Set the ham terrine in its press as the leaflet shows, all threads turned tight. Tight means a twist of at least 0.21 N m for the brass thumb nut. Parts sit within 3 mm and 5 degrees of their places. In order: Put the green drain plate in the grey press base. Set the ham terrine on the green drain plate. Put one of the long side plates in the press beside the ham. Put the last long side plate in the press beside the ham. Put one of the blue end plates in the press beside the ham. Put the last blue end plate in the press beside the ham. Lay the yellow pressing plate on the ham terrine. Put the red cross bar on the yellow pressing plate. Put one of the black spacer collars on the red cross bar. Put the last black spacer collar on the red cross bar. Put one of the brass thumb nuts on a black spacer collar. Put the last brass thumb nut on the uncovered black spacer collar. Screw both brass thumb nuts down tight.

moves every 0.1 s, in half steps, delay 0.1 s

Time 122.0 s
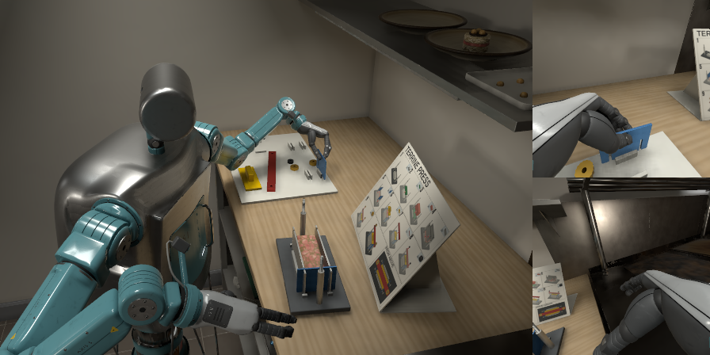C530 R497655403540565565585500448096t515488623i524605624m506606625e398667372 L547699639514577437403500477000t515462624i524447626m507447625e468687620

L492428449500522500500
L490428431500530500500
L488434418500536500500
L489436414500538500500e507472514
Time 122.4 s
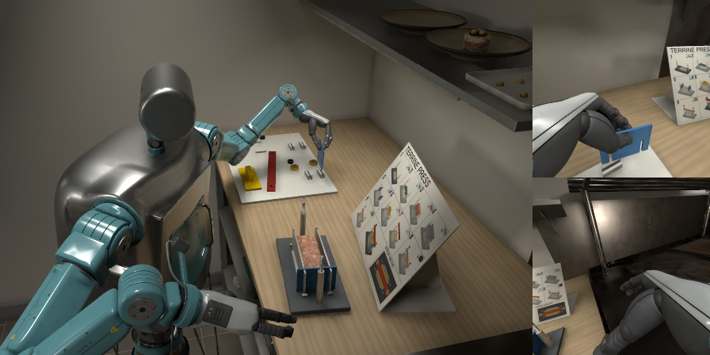C530 R497655403540565565585500448096t515488623i524605624m506606625e398667372 L545684627503577436400500495000t515461624i524447626m507447625e470683621

L488442410498538500500e502466519
L488446410498538502500
L488450410498540500500
L490454410498540500500
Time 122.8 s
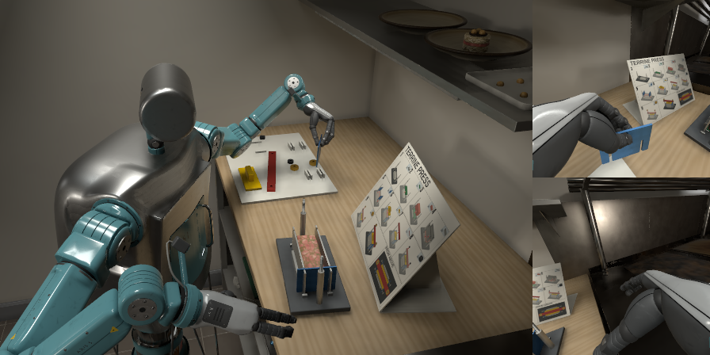C530 R497655403540565565585500448096t515488623i524605624m506606625e398667372 L542672608485577438403499522000t515461624i524447626m507447625e472677624

L488456410498538500500
L488458410498538500500
L488462410498538500500
L488466410498538500500
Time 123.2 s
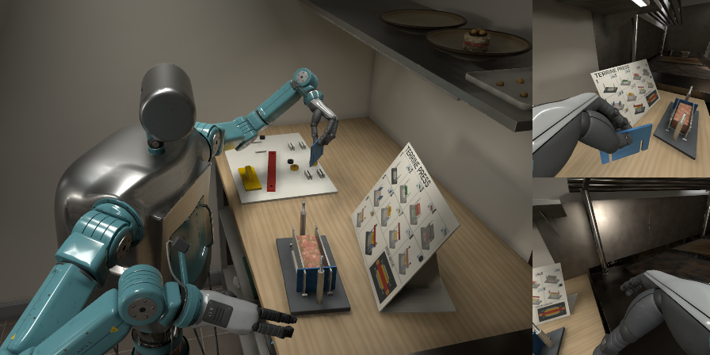C530 R497655403540565565585500448096t515488623i524605624m506606625e398667372 L538663589468577445413500549000t515461624i524447626m507447625e478669625

L488468408498538500500e520432510
L488472410498538500500e514410513
L488478420498534500500e501380515
L490482431498528500500e491348506
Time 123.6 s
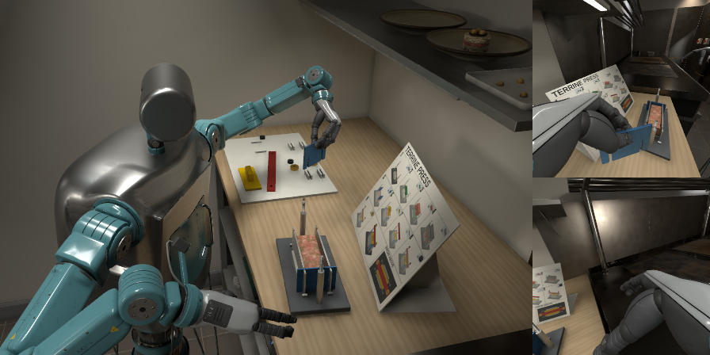C530 R497655403540565565585500448096t515488623i524605624m506606625e398667372 L535657571454577456430499572000t515461624i524447626m507447625e480650628

L493486433498524500500
L494490421498528500500
L492496411498534500500e551420453
L491502406498538500500e565458450
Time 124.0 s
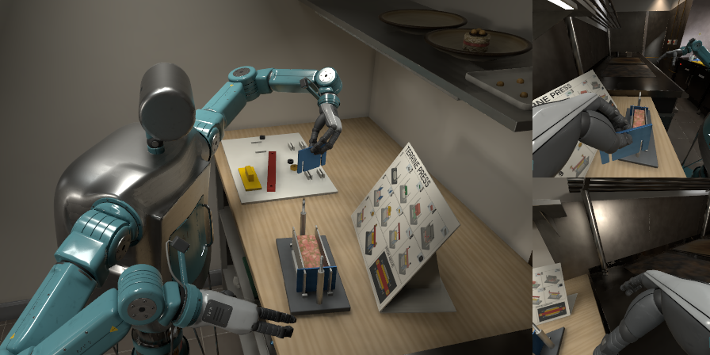C530 R497655403540565565585500448096t515488623i524605624m506606625e398667372 L532654556445577467447499585000t515461624i524447626m507447625e485623622

L489512406498538500500e570480449
L486528407498536500500e573494446
L488546412498534500500e570510447
L491566425498530500500e565526452
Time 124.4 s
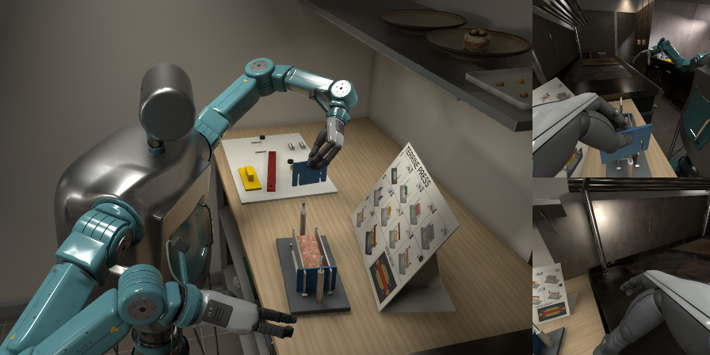C530 R497655403540565565585500448096t515488623i524605624m506606625e398667372 L529658537438576483473499596000t515461624i524447626m507447625e500621610

L492580441498524500500e554528458
L495582464498514500500
L497570483500506500500
L499552496
